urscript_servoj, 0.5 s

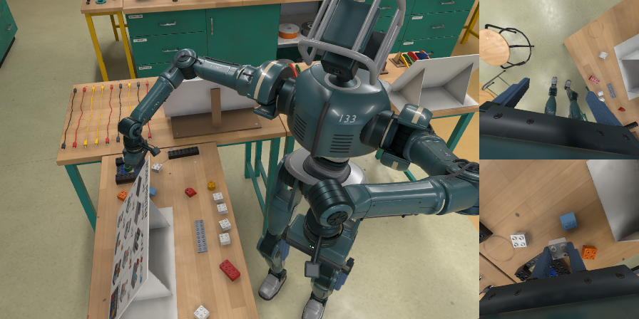R joints 63 91 -87 88 -88 65 -118, 341 -570 71, 2 2 -100, 91 41 2, 31. L joints 116 27 -101 73 -68 98 -135, 530 159 371, 0 0 -100, 0 -100 0, 110. Torso joints 490. Base. Camera 935 243 1044, -61 -39 -69, -55 84 1
servoj([1.1035, 1.5856, -1.5182, 1.5394, -1.5312, 1.1404, -2.0541]) # right
rq_move(183) # right
servoj([2.0291, 0.4789, -1.7589, 1.2697, -1.1926, 1.7185, -2.3607]) # left
rq_move(0) # left
set_torso([0.490])
set_base([0.000, 0.000, 0.0000])

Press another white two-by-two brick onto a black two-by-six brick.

servoj([1.0815, 1.4889, -1.5010, 1.2294, -1.4574, 1.1651, -2.6172]) # right
rq_move(255) # right
